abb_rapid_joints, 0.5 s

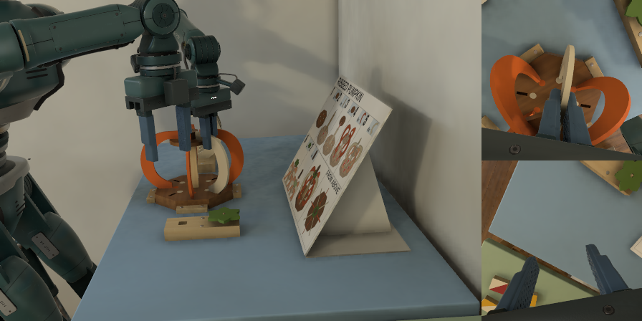R joints 97 70 -89 101 -86 97 -104, 440 -377 229, 0 0 -100, 70 71 0, 58. L joints 100 3 -110 74 -74 74 22, 486 -34 142, 0 -1 -100, -71 -71 0, 5. Torso joints 406. Base. Camera 558 -1210 455, 0 96 -29, 100 -1 -6
T_ROB_R: MoveAbsJ [97.2,69.9,-88.9,100.5,-86.0,97.0,-104.5], vmax, fine, tool0;
T_ROB_R: g_MoveTo 57.8;
T_ROB_L: MoveAbsJ [100.0,3.1,-110.4,74.4,-74.3,73.7,22.4], vmax, fine, tool0;
T_ROB_L: g_MoveTo 5.4;
Set_torso [406.1];
Set_base [0.0,0.0,0.0];

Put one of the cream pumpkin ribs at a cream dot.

T_ROB_L: MoveAbsJ [100.0,3.2,-110.4,74.7,-74.4,73.5,22.5], vmax, fine, tool0;
T_ROB_L: g_MoveTo 23.2;
Set_base [-0.1,0.1,0.0];
